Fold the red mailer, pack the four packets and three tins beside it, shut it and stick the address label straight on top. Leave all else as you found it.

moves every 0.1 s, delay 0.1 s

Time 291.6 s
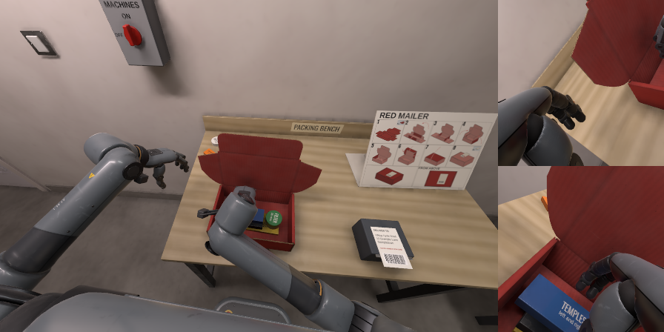C550 R494644323500600500514500599061t516508624i527585625m506585624r484586621e558626246 L439630347500600499443499418068t516496624i527412625m506410625r484411621e388600246 E508550

R529476494497499500500e514500498 L516505550501503500500t500497500i500504500m500504500
R547490489495498500500e533500491 L517504549501503500500t500495500i500504500m500503500
R554497488494498500500e539499484 L518504550501503500500t500489499i500506499m500504499
R556498488494499501500e535498478 L518504551501503500500t500501500i500500499m500501500
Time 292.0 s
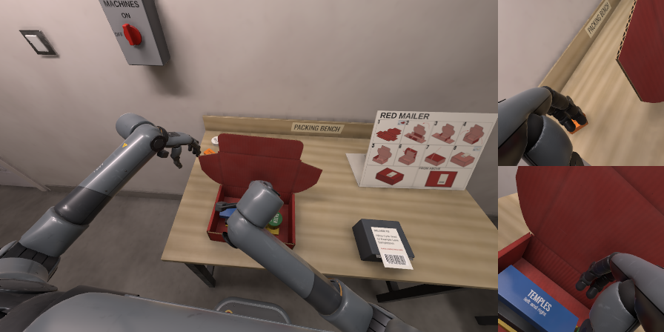C550 R508636320499600495512505599061t516508624i527585625m506585624r484586621e564625244 L446633369500600499439499421060t517490624i527415625m506413625r484415621e395600269 E508550

R554498488494499501500e531497475 L516505551501503500500t500503500i500499500m500502500
R554498488495498500500 L515506551501503500500
R554498488495498500500 L515505549501503500500
R554498489494499500500 L515508546501502500500
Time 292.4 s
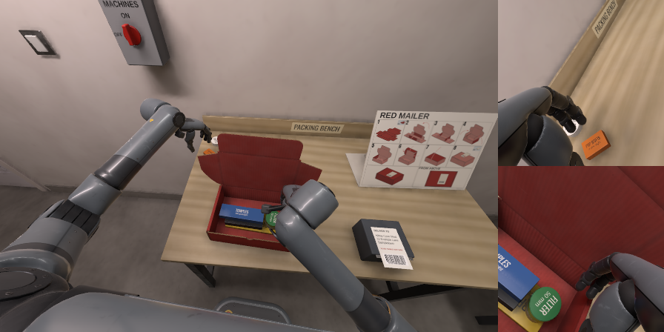C550 R532635314498599487510513599061t516508624i527585625m506585624r484586621e579624233 L453636390500600499435499424059t517491624i527415625m506415625r484415621e406598288 E508550

R553498493494499500500 L511521533502502500500
R550497498496498500500 L506532517
R546496505503493500500 L501524506501500500500
R543495513510489500500
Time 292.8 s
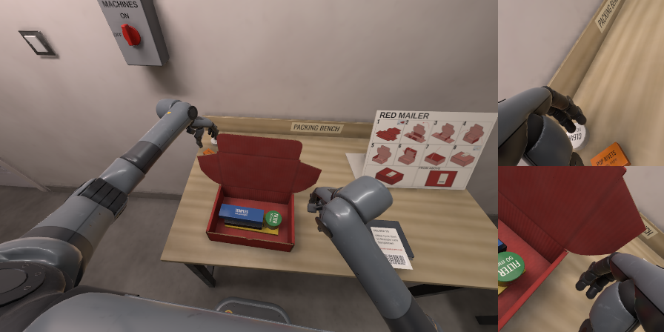C550 R554634312498598481506519598061t516508624i527585625m506585624r484586621e587621224 L457645402500600499433499426060t517491624i527415625m506415625r484415621e418594300 E508550

R541495520513488499500
R538496523513489499500
R524497516509493500500
hold
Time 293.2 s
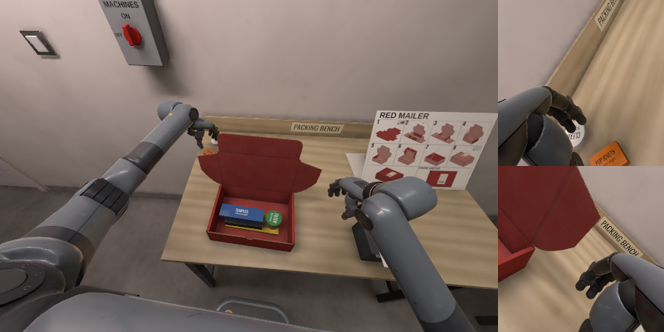C550 R571632321500600499489501599061t516508624i527585625m506585624r484586621e594616217 L457646403500600500433500426060t517491624i527415625m506415625r484415621e419595300 E508550

hold
hold
hold
hold
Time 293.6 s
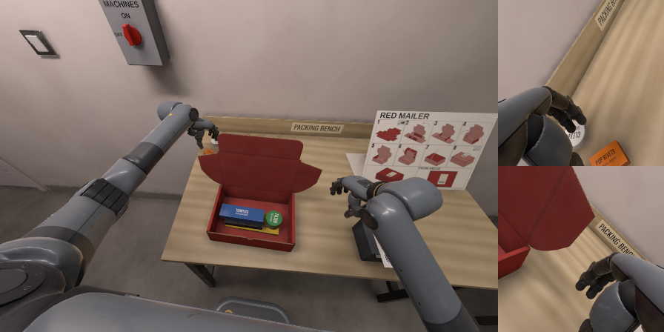C550 R572632321500600500488500599061t516508624i527585625m506585624r484586621e595615216 L457646402500600500433500426060t517491624i527415625m506415625r484415621e420595300 E508550

L501515501505500505500
L501528501509500510500
L501531499508500509500
L501525500506500506500
